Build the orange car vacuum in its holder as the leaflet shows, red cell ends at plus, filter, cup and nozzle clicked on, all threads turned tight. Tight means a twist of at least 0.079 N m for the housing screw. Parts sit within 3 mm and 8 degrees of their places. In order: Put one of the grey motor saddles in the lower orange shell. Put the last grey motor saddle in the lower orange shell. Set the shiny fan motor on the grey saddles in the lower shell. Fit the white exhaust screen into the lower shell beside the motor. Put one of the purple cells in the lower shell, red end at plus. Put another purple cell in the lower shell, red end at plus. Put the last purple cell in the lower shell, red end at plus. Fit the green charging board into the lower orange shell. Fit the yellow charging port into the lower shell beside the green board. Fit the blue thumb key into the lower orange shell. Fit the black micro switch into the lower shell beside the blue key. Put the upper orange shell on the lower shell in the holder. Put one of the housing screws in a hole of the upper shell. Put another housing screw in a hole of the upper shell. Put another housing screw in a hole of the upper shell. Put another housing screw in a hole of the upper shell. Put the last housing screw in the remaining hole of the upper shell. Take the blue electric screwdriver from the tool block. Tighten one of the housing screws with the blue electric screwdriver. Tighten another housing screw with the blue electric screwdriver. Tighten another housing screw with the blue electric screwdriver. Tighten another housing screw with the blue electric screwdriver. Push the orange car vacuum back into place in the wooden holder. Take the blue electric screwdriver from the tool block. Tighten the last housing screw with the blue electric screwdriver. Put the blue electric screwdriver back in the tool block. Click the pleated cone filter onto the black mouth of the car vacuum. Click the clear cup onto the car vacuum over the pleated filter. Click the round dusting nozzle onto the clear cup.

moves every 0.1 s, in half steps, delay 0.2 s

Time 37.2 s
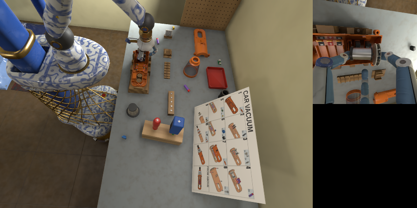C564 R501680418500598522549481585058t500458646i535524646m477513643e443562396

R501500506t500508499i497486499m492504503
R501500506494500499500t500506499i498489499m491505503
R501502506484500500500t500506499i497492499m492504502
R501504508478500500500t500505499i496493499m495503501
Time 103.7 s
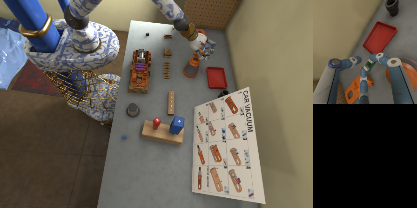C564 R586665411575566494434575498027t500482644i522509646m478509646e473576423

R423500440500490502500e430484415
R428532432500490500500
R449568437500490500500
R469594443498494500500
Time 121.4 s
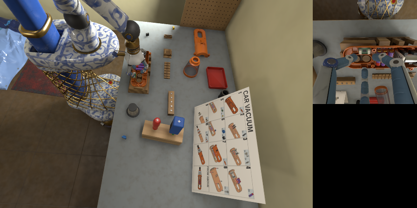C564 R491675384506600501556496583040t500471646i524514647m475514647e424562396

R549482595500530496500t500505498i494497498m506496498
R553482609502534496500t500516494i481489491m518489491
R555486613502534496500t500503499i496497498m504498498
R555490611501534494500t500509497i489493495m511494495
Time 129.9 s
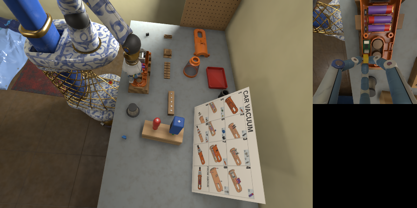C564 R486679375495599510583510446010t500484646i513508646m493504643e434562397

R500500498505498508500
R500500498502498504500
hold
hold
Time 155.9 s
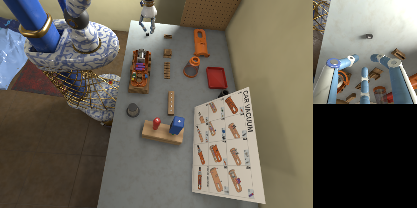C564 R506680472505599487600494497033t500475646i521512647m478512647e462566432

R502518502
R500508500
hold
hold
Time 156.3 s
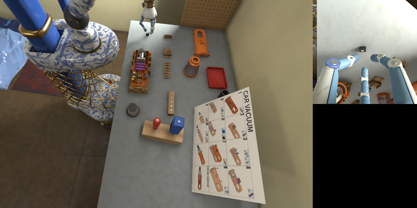C564 R506688478505599486599493490033t500475646i521512647m478512647e468571437

hold
hold
R496506500
R492514503502498500500
R492524503502494500500
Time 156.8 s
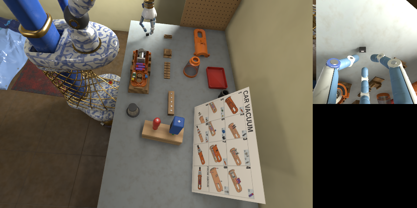C564 R506688478505599487599493490033t500475646i521512647m478512647e468571437

R492530501500494500500
R496528498
R498522498
R500514498
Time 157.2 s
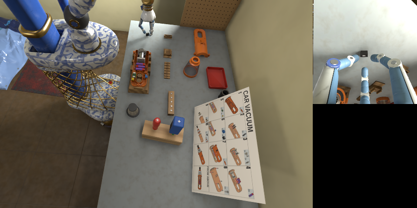C564 R505693478506599487600493493033t500475646i521512647m478512647e470572438

R500510498
hold
hold
hold
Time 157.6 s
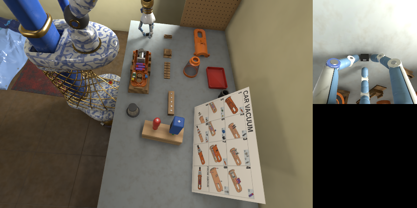C564 R505697478506599487600493493033t500475646i521512647m478512647e472574439

hold
Rt500502500i497498500m502499500
Rt500505500i495497500m504498500
Rm504498500
Rt500505500i495497500m504498500
Rt500505500i496498500m504498500
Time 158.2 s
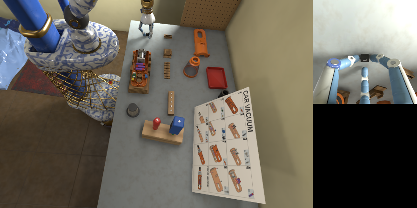C564 R505697478506599487600493493030t500477646i519511647m480511647e472574439

Rt500499500i499499499m504498500
Rt500503498i495497497m503498498
Rt500506497i491494495m506496496
Ri492494496m506497496
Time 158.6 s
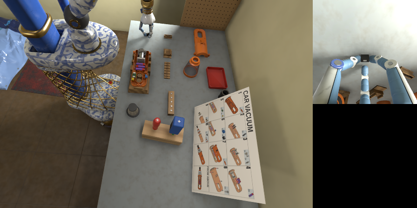C564 R505697478506599487600493493021t500481647i516510648m484509647e472574439

R500494500
R500488500t500506498i495492497
R500478496502502500500i496492497
R499468490502506500500e482484480
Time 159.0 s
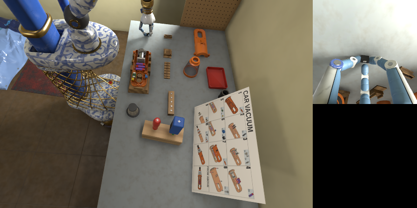C564 R505696478506599487600493493015t500481646i513510646m490506643e471574439

R497458472504516498500e467474472
R497454452506528497500e452466465
R494454432508540497500
R493458418509548495500
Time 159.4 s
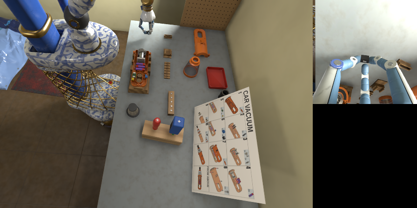C564 R504690475506599489599492487014t500481646i513510646m491506643e466569435

R492460414509552495500i496491497
R492460412510554497500
R494460412512554499500
R492460412512554499500
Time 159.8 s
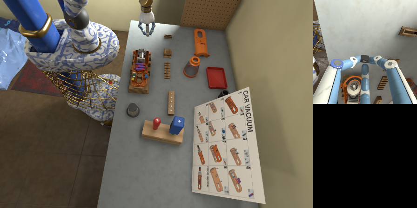C564 R503680459507600494588491454014t500481646i513510646m491506643e451561428

R492464412510554499500
R492470410510554501500
R494478408510554501500
R494484408510554501500
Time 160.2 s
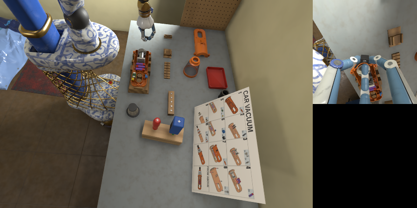C564 R502672440507600500562495422015t500481646i514509646m491506643e436556426

R494494410510554503500
R492502410510554503500
R492508408512556503500
R492508408513556505500i496491497
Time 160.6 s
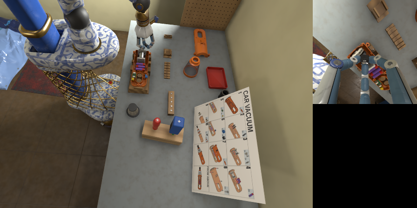C564 R501668420508600506525504403015t500481646i514509646m491506643e432555425

R492508408511554507500e513510452
R492510410511554507500
R492516410511554505500
R493522418509550507500
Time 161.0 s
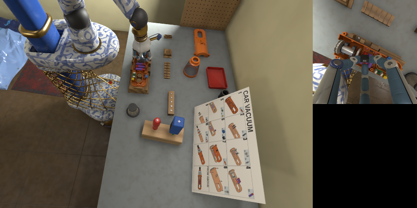C564 R499670400508599513483514402015t500481646i515509647m491506643e434557416

R496528444507534505500
R497532474502514502500
R499524492498504500500
R500512500498502500500
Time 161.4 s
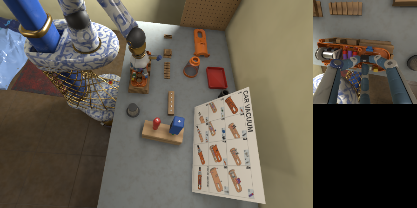C564 R498675383508598518450519416015t500481646i515509647m491506643e439561405

R500504500
hold
hold
hold
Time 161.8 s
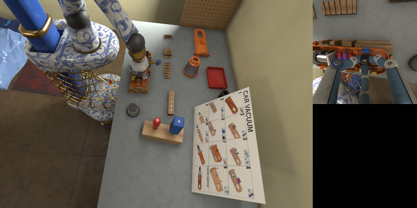C564 R498678382508598517448519417015t500481646i515508647m491506643e440562403

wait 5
R498502500
R496506500
R496508502
R496506502
R498506500
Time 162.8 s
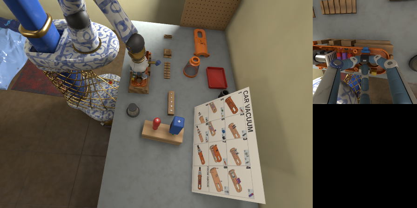C564 R497679382508598517448519417015t500481646i515508647m491506643e440562403

R502508500
R504508500
R504506500
R502504500
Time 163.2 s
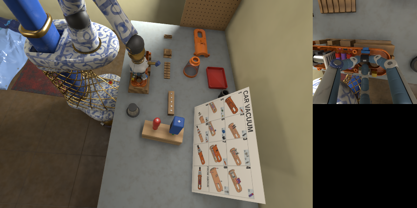C564 R497681383508598517448519417015t500481646i515508647m491506643e441562402

R502504500
R498504500
R496502498
R496502496
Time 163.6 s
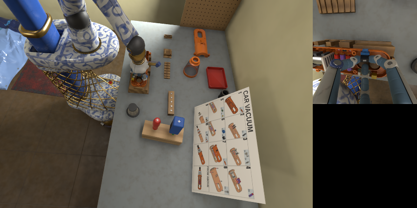C564 R498682383508598517448519417015t500481646i515508647m491506643e442563402

R498500496498498504500i493494496
R500500500492498515500
R507500505485500524500
R509502507483500526500i492496496m499500501
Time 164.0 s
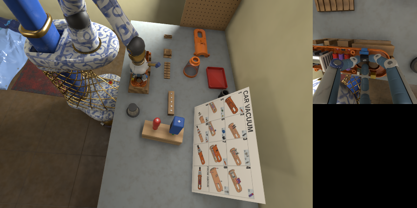C564 R497682382506599516448516416016t500481646i518507647m491506643e442563401

R509502505485498524500t500505498i493496497m498501502
R507500505488498517500t500504498i494496497m497501502
R504500504493500509500i493495497m499501501
R502500502i495495497m498501500
